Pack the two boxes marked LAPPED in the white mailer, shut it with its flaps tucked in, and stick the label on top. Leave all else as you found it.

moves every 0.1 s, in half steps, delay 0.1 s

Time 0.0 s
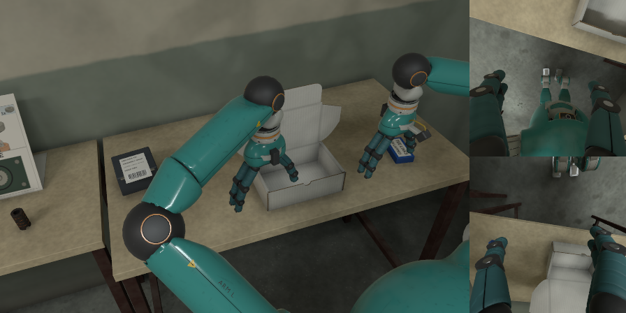C540 R582658432500600501412501452126t500425646i512574647m488574647e652624433 L506651402500600500587500549126t500575645i512426647m488426647e461615348

hold
L484508486502500501500
L458520464507498505500
L433530444511498506500
L418538432513498507500
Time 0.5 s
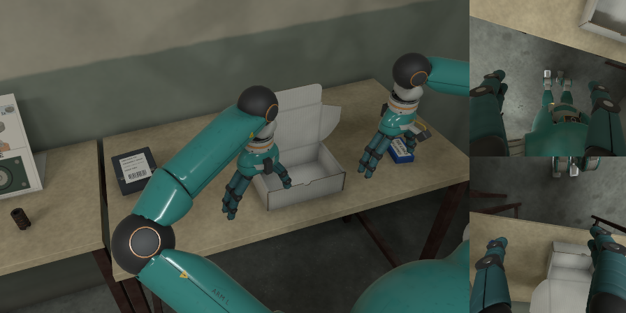C540 R582658432500600501412501452126t500425646i512574647m488574647e652624433 L498655396498600504587500550126t500575645i512426647m488426647e454618338

L413542429513498507500e446540389
L412540426512498508500e455544382
L412540426514498509500e465552377
L412542426514498509500e477558375
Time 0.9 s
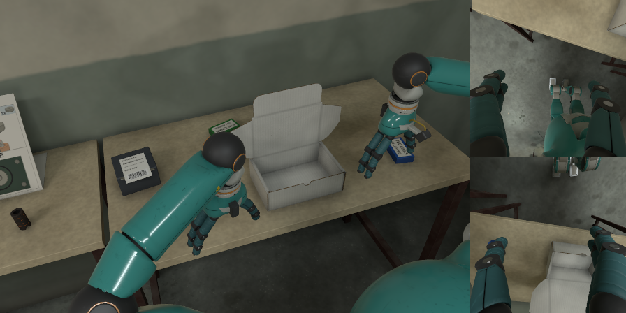C540 R582658432500600501412501452126t500425646i512574647m488574647e652624433 L481663382493599513586500551126t500575645i512426647m488426647e446625320

L413540429512498508500
L419538431510498508500
L430534441510498508500
L445526453509498505500
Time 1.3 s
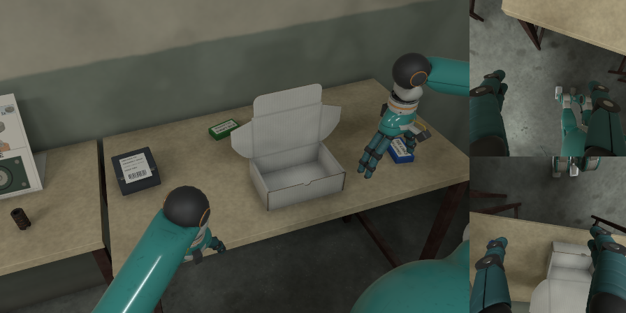C540 R582658432500600501412501452126t500425646i512574647m488574647e652624433 L463671367487597522585500552126t500575645i512426647m488426647e443638293

L466516471505498504500
L485508488
hold
hold
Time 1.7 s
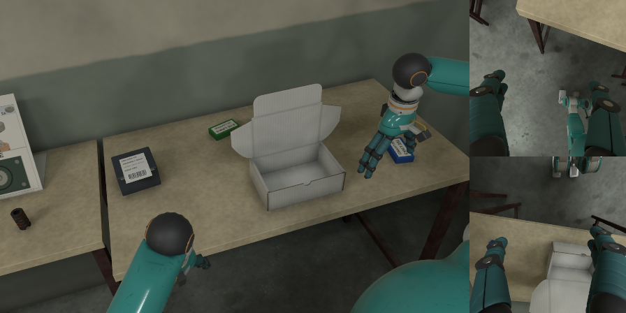C540 R582658432500600501412501452126t500425646i512574647m488574647e652624433 L457674362484596525585500553126t500575645i512426647m488426647e446644280

hold
B503499498
B512495494
B524491488
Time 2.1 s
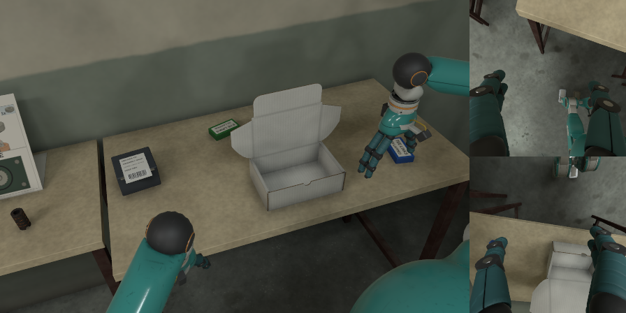C540 R582658432500600501412501452126t500425646i512574647m488574647e653624433 L457674363484596525585500552126t500575645i512426647m488426647e446644281

B535486482
B545482477
B552478473
B557476471
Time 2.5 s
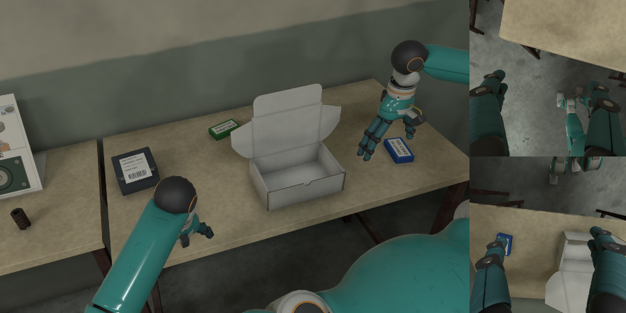C540 R586658449500600501410501457126t500425646i512574647m488574647e656624444 L458674387486596526588500548126t500575645i512426647m488426647e442644303

B559475470
B559475470
B556476470
B552479473
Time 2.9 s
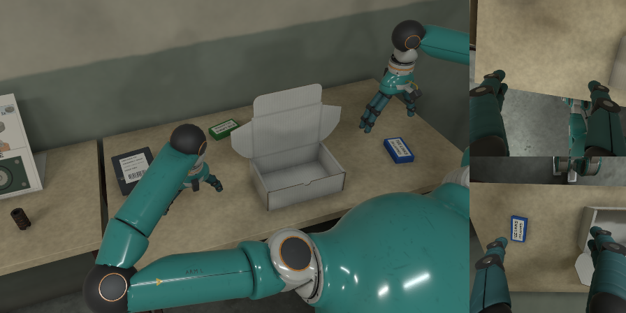C540 R596658476500600501406501466126t500425646i512574647m488574647e664624464 L462674426488596527592500539126t500575645i512426647m488426647e439644342

B544482477
B535486482
B524490487
B512495494
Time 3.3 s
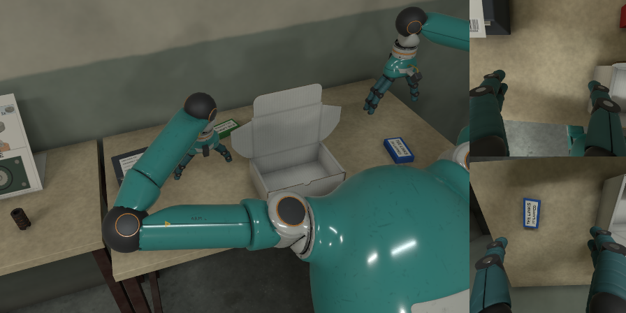C540 R604659494500600500404501472126t500425646i512574647m488574647e672624478 L467675453490596527594500533126t500575645i512426647m488426647e438644373

hold
hold
hold
hold
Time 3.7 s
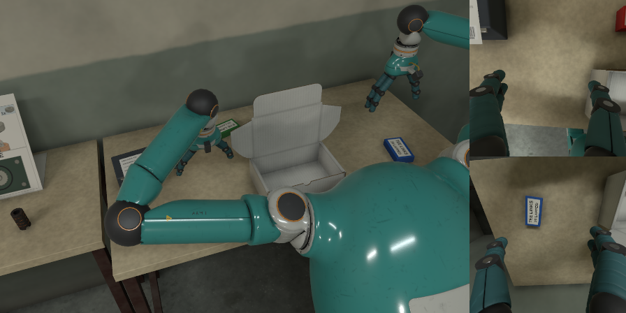C540 R604658495500600501404501472126t500425646i512574647m488574647e673624481 L467674454490596528594500533126t500575645i512426647m488426647e438644378

hold
hold
hold
R503510499503520499500 L475512517498498499500
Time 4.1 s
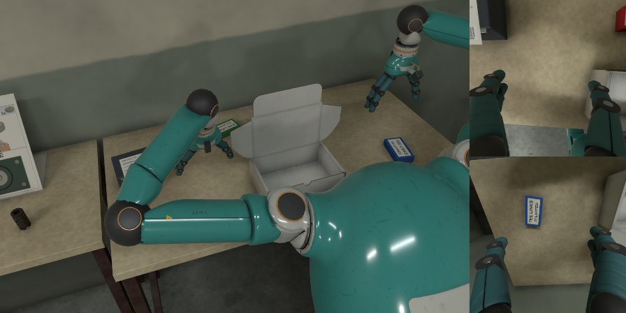C540 R604658495500600501404501472126t500425646i512574647m488574647e673624481 L467674454490596528594500533126t500575645i512426647m488426647e438644378

R504522499506540496500 L449526537496496499500
R504528501508550494500e500510506 L441536564495492496500
R504530501508554494500 L448536586493490495500
R506530500508554494500 L482526604492490497500
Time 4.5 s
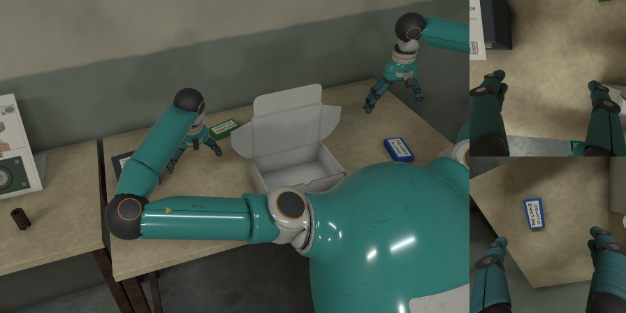C540 R605664495505600505400505506126t500425646i512574647m488574647e674625481 L456681467491597523593499538126t500575645i512426647m488426647e438642385

R506530500508554494500 L516512616494492498500
R506530500508556494500 L535506621496492499500e517472631
R506530500508556494500 L538506620496492499500
R506530500508554494500 L540504620494492498500
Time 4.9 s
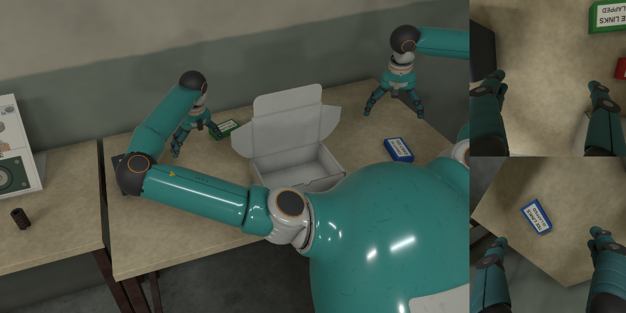C540 R607669495511599508409507541126t500425646i512574647m488574647e673625482 L460683489492598518590500543126t500575645i512426647m488426647e439638405

R506530500508554494500 L539506618494490498500
R504530501508554494500 L539506618494490498500
R504530499508556494500e488494504 L538504620497492497500
R506530500508556494500 L537504615497492497500
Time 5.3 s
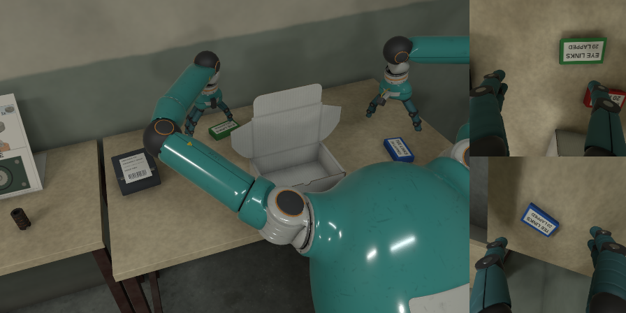C540 R608676495519598509433506574126t500425646i512574647m488574647e671625484 L468684514493599512587500549126t500575645i512426647m488426647e449636433

R506528500508554494500 L536504608496492499500
R506528500508554494500 L532504590496494499500
R506528502508554494500 L524502570498496499500
R504526501508546494500 L512500538
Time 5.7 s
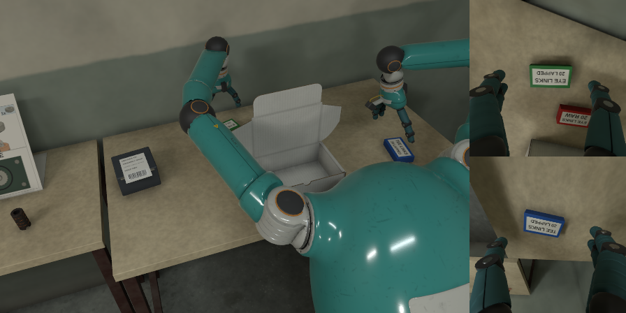C540 R610682495526596506468503595126t500425646i512574647m488574647e669625485 L475686535495600508585500553126t500575645i512426647m488426647e467639455

R502520501506536496500
R501510498503522499500
hold
hold
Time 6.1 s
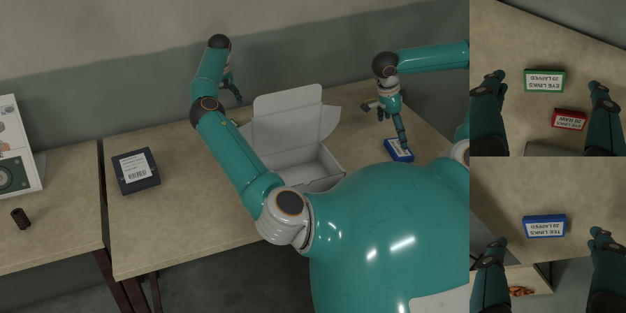C540 R610685495529596503491500600126t500425646i512574647m488574647e667626487 L475686538494599509585500553126t500575645i512426647m488426647e473640460

hold
R513518498500500500500t500504500i500496500m500496500 L504524484500498500500t500496500i500504500m500504500e476500483
R525536496t500505500i500495500m500495500 L506550470t500495500i500505500m500505500e456506469
R531548496500502500500 L507562469t500495500i500505500m500505500
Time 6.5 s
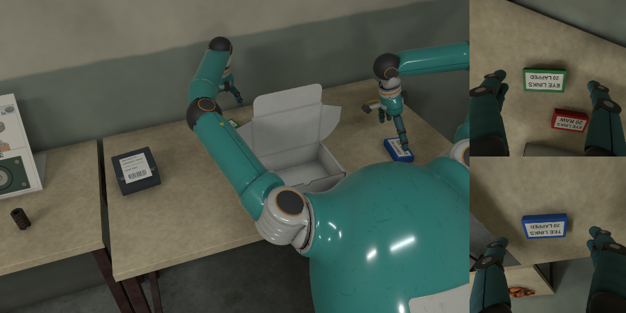C540 R612688495529596503491500600126t500428646i512571647m488571647e668626486 L476689536494599509584500554126t500573646i512429647m488429647e471640458

R529550496500504500500t500503501i500498501m500498501 L506560479501498498500t500497501i500502501m500502501
R520548497t500513503i500491502m500491502 L504556489t500487503i500510502m500510502
R511542500t500503501i500498501m500498501 L499546496t500497501i500503501m500503501
R504538501t500511502i500491502m500491502e499506504 L500526500t500489502i500509502m500509502
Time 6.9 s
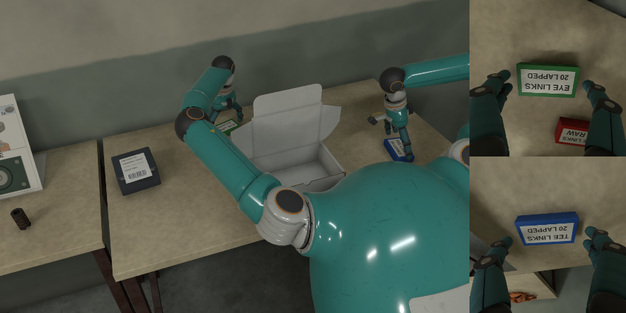C540 R617699494529596502492500600110t500437648i512564648m488564648e674632486 L477702532494599509584500555109t500563648i512437648m488437648e463645454

R502532501t500498499i500501499m500501499 Lt500506497i500496498m500496498
R501518498t500507501i500494501m500494501 Lt500506498
Rt500492498i500506498m500506498 L500500500i500494498m500494498
Rt500492498i500506498 Lt500503499
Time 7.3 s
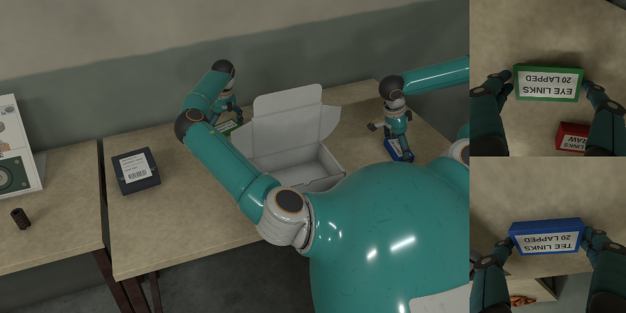C540 R617703494529596503492499600105t500440648i512563648m488561649e673632486 L477703532494599509584500555115t500567646i512434647m488434647e463645454

Ri500507498
Rt500504499i500499499m500499499 Lt500494500i500504500m500504500
Rt500514499i500489500m500490499 Lt500486500i500512500m500512500
Ri500488500m500489499 Li500512500m500512500
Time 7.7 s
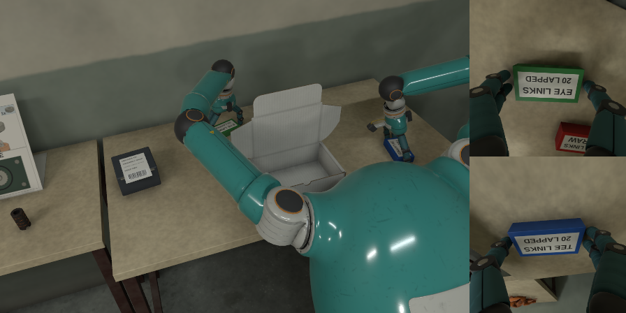C540 R617704494529596503492500600113t500436646i512567646m488565647e673632486 L477704532494599509584500555112t500565646i512436647m488436647e463645454

Rt500508499i500487500m500489499 Li500511500m500511500
Rt500496500i500497501m500500501 Lt500507500i500500499m500500499
Rt500509502i500491502m500490502 Lt500495502i500508501m500508501
Rt500523502i500483503m500480502 Lt500479502i500516501m500516501
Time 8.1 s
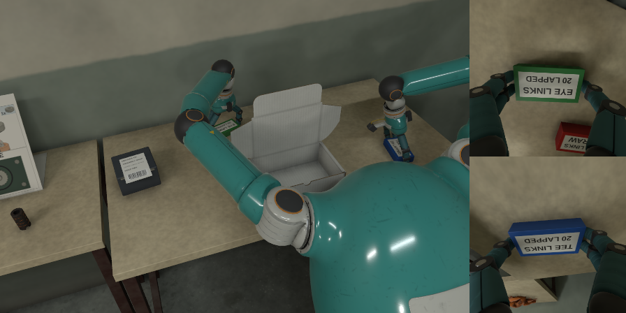C540 R617703494529596503492499600100t500441646i512559646m488558647e673632486 L477704532494599509584500555100t500561646i512444646m488444646e463645454

R500502500t500530500i500475502m500475501 Lt500468500i500525500m500526500
Ri500477501m500475500 Li500524500
Rt500531496i500474499m500471498 Lt500467497i500529498m500529498
hold
Rt500531497
hold
R501502498 L502494501
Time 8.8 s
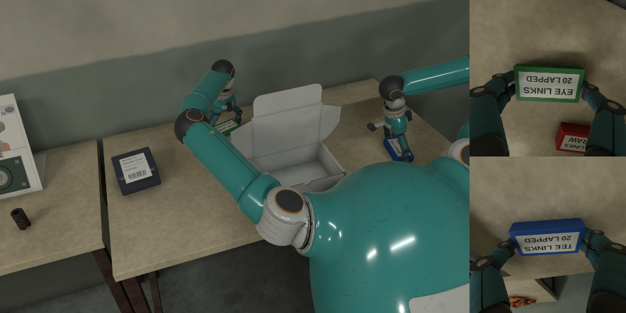C540 R617703495529596503492499600094t500445646i512555647m488556647e673632486 L477704532494599509584500555094t500557646i512446647m488446647e463645454

R501492498 L502468501
R501480498 L500438500500500500500
R500464500 L498416493
R498454499 L494412481
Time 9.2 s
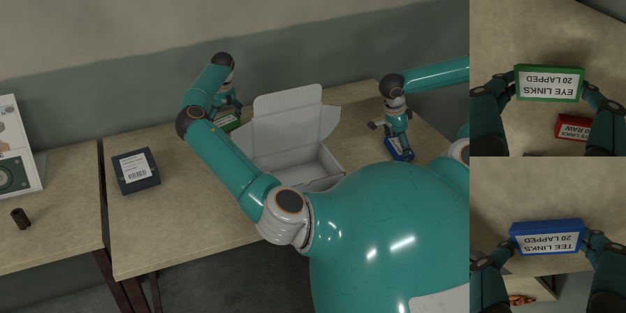C540 R617701494529596502492500600094t500444646i512555647m488555647e674632486 L477695532494599509584500555094t500557646i512446647m488446647e464643454

R496442499 L481426451500504500500
R492438497500498500500 L469448419500506500500
R487444495500494500500 L460472397500508500500e429480407
R482456491501488498500 L458488387500508500500e431486397
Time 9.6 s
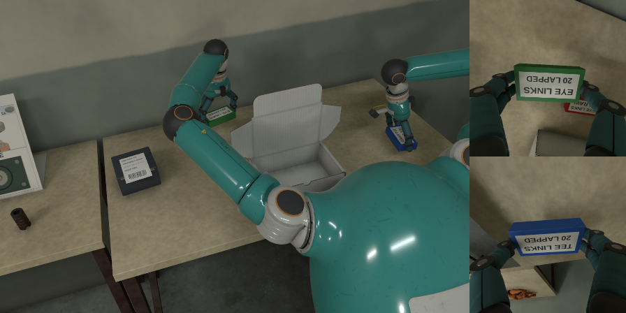C540 R616690494528596502491500600094t500444646i512555647m488555647e674629484 L473682520494599509585500552094t500557646i512447647m488447647e458636446

R477468492501480498500 L456494385498508499500
R474474491500474500500 L457494383498508499500
R472482490500472500500e477480505 L457494383498508499500
R472488490500472500500e477482505 L460494381498508499500
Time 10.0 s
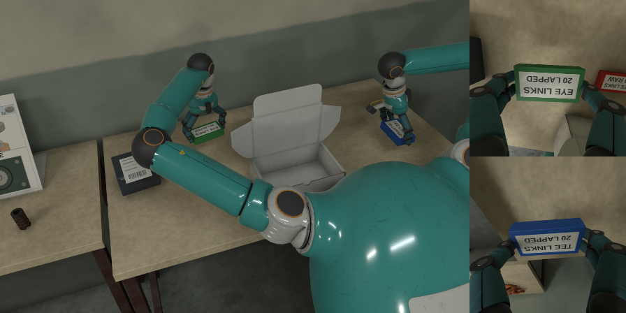C540 R611683493528596507476500597094t500444646i512555647m488555647e670626485 L464681495495599510588500547094t500557646i512447647m488447647e445635423

R474490491500472500500e478488507 L468494382498510499500
R474492491500470500500e478488507 L483494381500510500500
R472494490500470500500e476486506 L522494391500510500500
R470496489500472500500 L559496406498510499500
